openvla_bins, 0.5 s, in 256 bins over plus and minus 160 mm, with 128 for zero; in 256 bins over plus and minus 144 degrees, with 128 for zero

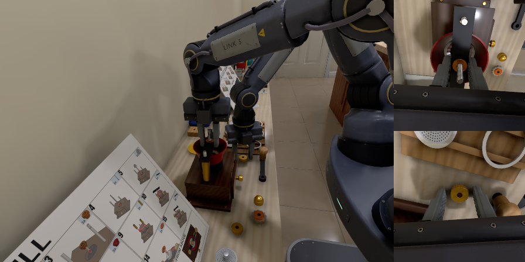R 159 88 761, 9 86 50, 99 -13 4, 42. L 34 28 598, 9 86 50, 97 4 -25, 26. Base. Camera 1285, -9 -86 -50

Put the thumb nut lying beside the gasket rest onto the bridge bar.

128 128 128 128 128 128 40 128 128 128 128 128 128 101 128 128 128
